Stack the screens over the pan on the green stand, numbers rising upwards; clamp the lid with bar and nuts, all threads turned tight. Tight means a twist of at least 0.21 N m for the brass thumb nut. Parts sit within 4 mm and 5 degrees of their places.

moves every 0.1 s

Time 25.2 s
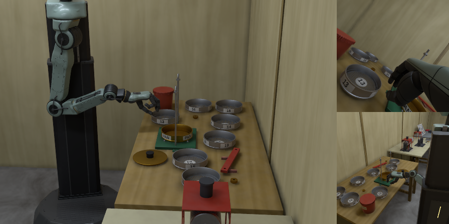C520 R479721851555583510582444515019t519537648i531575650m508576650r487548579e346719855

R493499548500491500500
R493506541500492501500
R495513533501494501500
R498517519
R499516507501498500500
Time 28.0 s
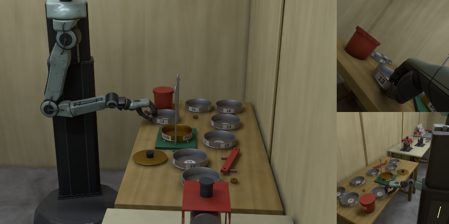C520 R476738869552584515581446524006t520542649i531568650m508567650r487548579e338717850

Rt500504499i500498499m500498499
Rt501510496i499495497m500496497r500501498
Rt502517493i498493496m500493495r500500496
R500495500t502518494i498492497m499492496
R500486499r500500497
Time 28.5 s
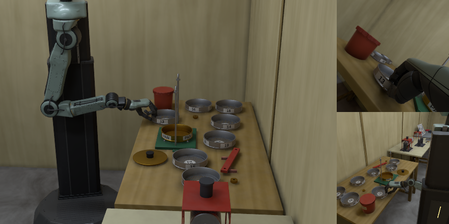C520 R476738869551584515581446524003t520544648i531566649m508566649r487548576e338717850

R500475495500499499500r500500497
R501466488500498499500t502516495r500500497
R501465480500497500500m500491495r500501497
R499472473500497500500r500501497
R497478469500496499500
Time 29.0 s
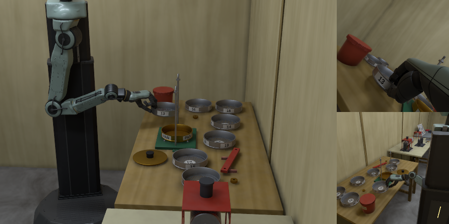C520 R476722860551585517580447527003t519544648i531566650m508567650r487549572e345718854

R494482466500496499500r500501497
R490484464500497499500
R487486462
R484486460r500501498
R483488459500502500500
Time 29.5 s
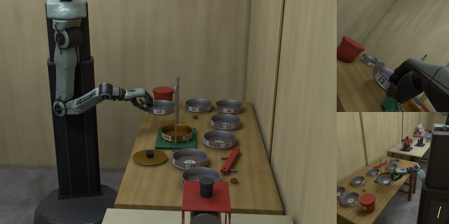C520 R470714840551584519578446531003t519544648i531566650m509567650r487551568e355720859

R486493455500508500500
R493499453501512500500
R505504455500515500500
R518507459500517500500
R530508467500517500500
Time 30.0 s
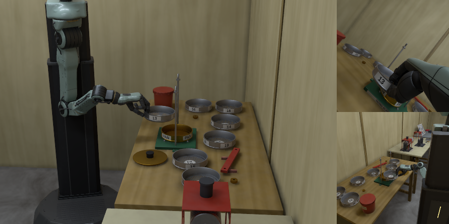C520 R470714816554584508583446513003t519544648i531566650m509567650r487551567e361721857

R537507475500515500500
R539507484499512499500
R537507491499509499500
R527507496500507499500
R517506498
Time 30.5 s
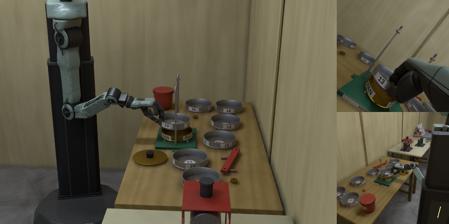C520 R489718807553585498585447496003t519544648i531566650m509567650r487551567e368721850

R508503500499502498500
R503501501
hold
hold
hold
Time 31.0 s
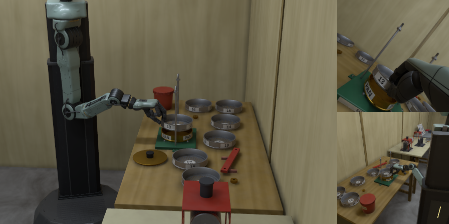C520 R491719807554584496584446495003t519544648i531566650m509567650r487551567e369721849

R499502499501500501500
R499504498502500503500
R500504498502500504500
R502503499501500504500
R504501500500500503500
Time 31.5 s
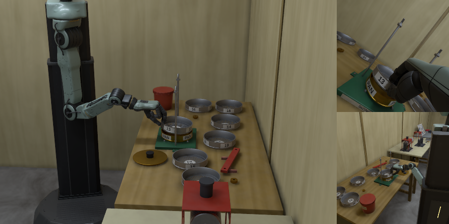C520 R491721806549587498587451493003t519544648i531566650m509567650r487551567e371721848

R505501500
R502505501500500498500
R499508501500500496500
R497508500499500494500
R497507500499500494500
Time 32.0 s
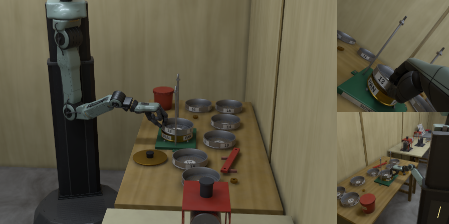C520 R492724806552586498585448494003t520544648i531566650m509567650r487551567e369721849

R497507500500500496500
R497505499500500497500
R497503499
R497501499500500499500
R498501500500500499500
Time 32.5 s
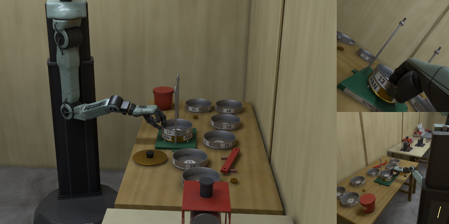C520 R491727806555583497583445494003t520544648i531566650m509567650r487551567e366721851

hold
Rt503516494
hold
R500499500
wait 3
R500500500t503513496i499493498
Rt501506498i499497499m499497498
Rt500499500i499500500m500501500
Ri500501500
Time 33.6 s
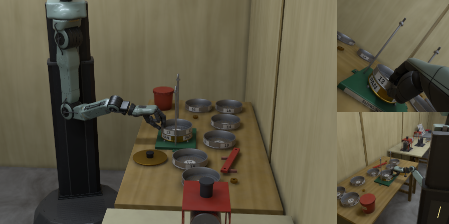C520 R491727806556583497583444494005t520543648i530567650m508568650r487551567e366721851

hold
Rt500499500i500501500m500501500
Rt500498500i500502500m500502500
Rt500493500i500507499m500507499r500499502
Rt500492500i500507499m500507499r500499506
Rt500495500i500505500m500505500r500498509
Rt500499501r500498508
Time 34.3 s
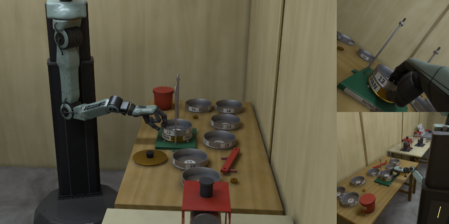C520 R491727806556583497583444494021t519536648i531575649m509576649r487550573e366721851

Rr500499506
hold
Rt500501500r500500502
hold
Rr500500501
R500493500
